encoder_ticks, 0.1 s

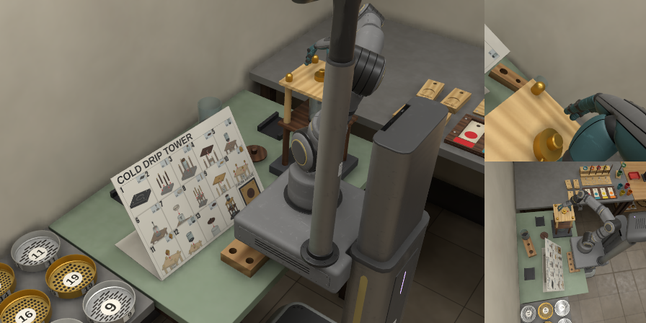R joints 23 -25 -47 121 21 59 -73, 217 -270 365, 6 -2 -100, 99 -10 6, 81, tips 13 -10 103, 20 89 104, 5 90 105. Torso joints 575. Base. Camera -516 1022 1237, 48 -61 -63, -79 -61 -1
2313,1764,1518,3425,2285,2717,1218,81,13,-10,103,20,89,104,5,90,105,575,0,0,2048

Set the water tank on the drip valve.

2322,1767,1572,3392,2278,2722,1294,81,13,-11,103,20,89,105,5,90,105,575,0,0,2048
